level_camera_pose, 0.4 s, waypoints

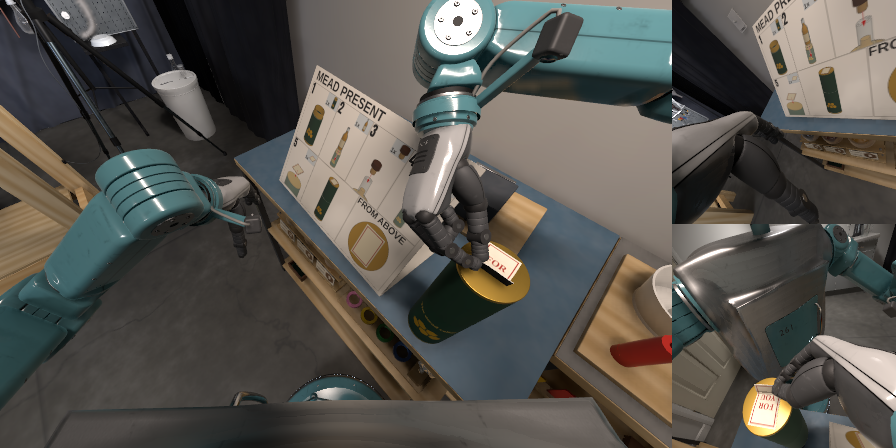R 151 235 126, 58 62 -52, -78 26 -57, 0, tips 16 43 123, 17 54 124, 7 45 63. L -166 374 267, 0 100 0, 2 0 -100, 96, tips 15 12 123, 21 -106 124, 4 -106 125. Base. Camera 498, 0 81 58, 100 0 0
R538559281558562448422526443000t500500500i500500500m500500500 L458594317500600500502500400096t500500500i500500500m500500500 B500500500

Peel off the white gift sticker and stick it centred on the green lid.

R538559282546561436419499441000t502510496i501492497m500500501
